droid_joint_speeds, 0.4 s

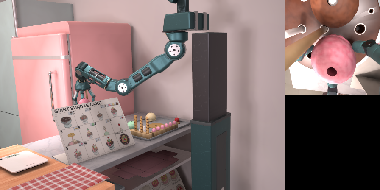R joints -26 50 70 -40 -91 -135, 637 170 230, 10 -11 -99, -84 52 -14, 71, tips 0 -43 152, 38 22 152, -39 22 152. Torso joints 751. Base. Camera -756 1314 563, 62 -76 -16, -78 -63 -4

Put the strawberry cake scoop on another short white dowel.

[0.00, -0.03, -0.05, 0.00, 0.06, 0.05, 0.62, 0.000, 0.000, 0.000, 0.000, 0.000, 0.000, 0.000, 0.000, 0.000, 0.000, 0.000, 0.000, 0.000]
